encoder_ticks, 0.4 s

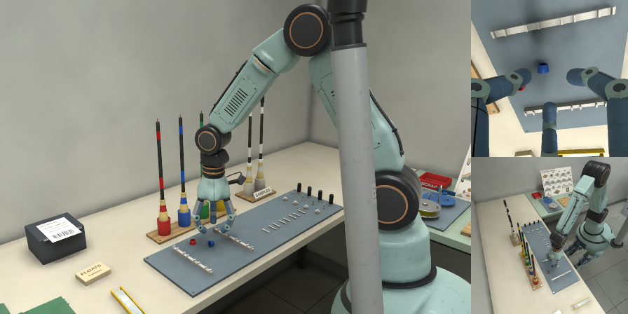R joints -18 15 119 -6 35 -117, 375 126 72, 1 0 -100, -76 65 -1, 45, tips 0 -31 147, 26 15 147, -26 15 147. Torso joints 161. Base. Camera -342 762 603, 67 -67 -33, -71 -71 1
1844,2214,3400,1976,2449,722,45,0,-31,147,26,15,147,-26,15,147,161,0,0,2048

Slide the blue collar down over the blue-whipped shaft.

1848,2220,3396,1987,2451,445,46,0,-31,147,27,16,147,-26,15,147,161,0,0,2048
